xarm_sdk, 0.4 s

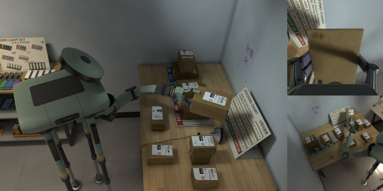R 751 -254 358, 66 -75 0, 0 0 100, 108. Base. Camera -35 -1092 1438, 32 65 -69, 90 -45 -1
arm.set_servo_cartesian([750.7, -253.7, 357.6, 90.0, 0.2, 41.5])
arm.set_gripper_position(766)
base.move(0.0, 0.0, 0.0)

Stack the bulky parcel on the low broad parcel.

arm.set_servo_cartesian([749.9, -254.5, 359.7, 89.1, 0.2, 41.5])
arm.set_gripper_position(723)
base.move(33.6, 47.0, -2.1)
